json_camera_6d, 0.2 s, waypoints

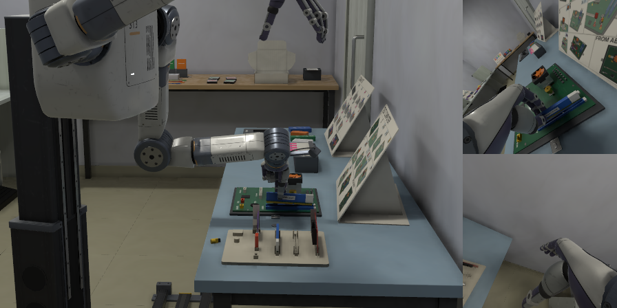R 122 -237 1436, 0 97 23, 96 6 -28, 96, tips 15 -12 123, 21 106 124, 4 106 125, -13 107 122, -28 104 102. L 140 113 2040, 0 92 40, -7 40 -91, 2, tips 15 -39 124, 23 -56 125, 6 -56 125, -10 -43 56, -22 -41 51. Base. Camera 1431, 0 -97 -23
{"right": {"position": [0.122, -0.237, 1.436], "rotation": [0.285, -0.218, 0.933, 0.958, 0.061, -0.279], "gripper": 0.096, "thumb": [0.015, -0.012, 0.123], "index": [0.021, 0.106, 0.124], "middle": [0.004, 0.106, 0.125], "ring": [-0.013, 0.107, 0.122], "little": [-0.028, 0.104, 0.102]}, "left": {"position": [0.140, 0.113, 2.040], "rotation": [0.998, 0.022, -0.063, -0.066, 0.399, -0.914], "gripper": 0.002, "thumb": [0.015, -0.039, 0.124], "index": [0.023, -0.056, 0.125], "middle": [0.006, -0.056, 0.125], "ring": [-0.010, -0.043, 0.056], "little": [-0.022, -0.041, 0.051]}, "base": [0.000, 0.000, 0.000]}

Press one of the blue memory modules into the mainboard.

{"right": {"position": [0.122, -0.238, 1.437], "rotation": [0.285, -0.218, 0.933, 0.959, 0.061, -0.278], "gripper": 0.096, "thumb": [0.015, -0.012, 0.123], "index": [0.021, 0.106, 0.124], "middle": [0.004, 0.106, 0.125], "ring": [-0.013, 0.107, 0.122], "little": [-0.028, 0.104, 0.102]}, "left": {"position": [0.140, 0.118, 2.041], "rotation": [0.998, 0.023, -0.063, -0.067, 0.388, -0.919], "gripper": 0.000, "thumb": [0.016, -0.054, 0.119], "index": [0.022, -0.049, 0.123], "middle": [0.005, -0.050, 0.122], "ring": [-0.010, -0.043, 0.056], "little": [-0.021, -0.041, 0.051]}, "base": [0.000, 0.000, 0.000]}
